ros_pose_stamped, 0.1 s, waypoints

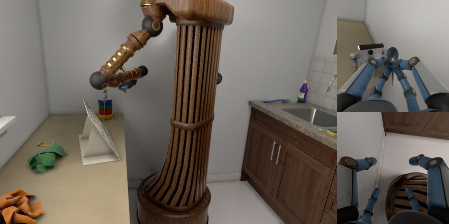R 39 -340 651, -37 -42 -83, -20 91 -37, 126, tips 0 -73 179, 73 0 179, 0 73 179, -73 0 179. L 528 71 1076, 87 -4 -50, 47 -26 84, 11, tips 0 15 177, 15 -1 177, 1 -16 178, -15 1 177. Base. Camera -817 1411 1447, 52 -80 -30, -83 -55 5
right_pose: {position: {x: 0.0388, y: -0.3404, z: 0.6512}, orientation: {x: 0.060, y: -0.954, z: 0.209, w: 0.207}}
right_gripper: {position: 0.1263}
right_thumb: {thumb_x: 0.0000, thumb_y: -0.0729, thumb_z: 0.1792}
right_index: {index_x: 0.0725, index_y: -0.0001, index_z: 0.1790}
right_middle: {middle_x: 0.0003, middle_y: 0.0730, middle_z: 0.1792}
right_ring: {ring_x: -0.0727, ring_y: -0.0002, ring_z: 0.1792}
left_pose: {position: {x: 0.5278, y: 0.0712, z: 1.0759}, orientation: {x: 0.693, y: 0.519, z: 0.387, w: 0.318}}
left_gripper: {position: 0.0112}
left_thumb: {thumb_x: 0.0000, thumb_y: 0.0151, thumb_z: 0.1773}
left_index: {index_x: 0.0155, index_y: -0.0012, index_z: 0.1774}
left_middle: {middle_x: 0.0007, middle_y: -0.0157, middle_z: 0.1778}
left_ring: {ring_x: -0.0152, ring_y: 0.0007, ring_z: 0.1772}
base: {forward: 0.0000, left: 0.0000, turn_left: 0.000}

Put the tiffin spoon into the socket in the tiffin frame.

right_pose: {position: {x: 0.0389, y: -0.3405, z: 0.6509}, orientation: {x: 0.060, y: -0.954, z: 0.210, w: 0.207}}
right_gripper: {position: 0.1261}
right_index: {index_x: 0.0724, index_y: -0.0001, index_z: 0.1791}
right_middle: {middle_x: 0.0003, middle_y: 0.0725, middle_z: 0.1783}
right_ring: {ring_x: -0.0726, ring_y: -0.0002, ring_z: 0.1793}
left_pose: {position: {x: 0.5264, y: 0.0695, z: 1.0608}, orientation: {x: 0.678, y: 0.520, z: 0.447, w: 0.266}}
left_gripper: {position: 0.0000}
left_thumb: {thumb_x: 0.0020, thumb_y: 0.0091, thumb_z: 0.1742}
left_index: {index_x: 0.0066, index_y: 0.0057, index_z: 0.1725}
left_middle: {middle_x: -0.0059, middle_y: -0.0075, middle_z: 0.1729}
left_ring: {ring_x: -0.0081, ring_y: -0.0059, ring_z: 0.1732}
base: {forward: -0.0002, left: -0.0003, turn_left: 0.000}
